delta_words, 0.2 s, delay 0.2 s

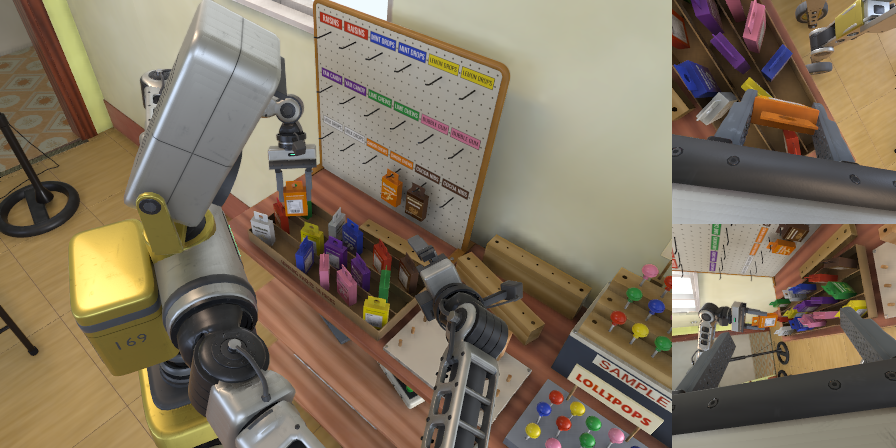R 148 647 540, -11 47 88, 44 81 -38, 110. L -110 804 915, 2 91 -42, -100 0 -6, 55. Base. Camera 1002, -1 70 71, 100 1 0

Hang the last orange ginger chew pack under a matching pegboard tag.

R right 0 L right 52 up 8 away 44 ccw 41 close 3 B500500500
